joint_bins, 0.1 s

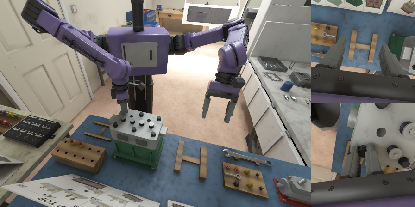R joints 137 28 47 119 103 71 -48, 409 -100 230, 0 0 -100, 100 8 0, 16. L joints 131 49 54 95 89 70 -5, 608 234 339, 42 -19 -89, -41 -91 0, 68. Torso joints 776. Base. Camera 928 -45 701, -75 14 -65, 15 99 3

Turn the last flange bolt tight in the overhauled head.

130 126 125 128 132 125 168 0 128 128 128 128 128 128 128 184 129 128 128 128
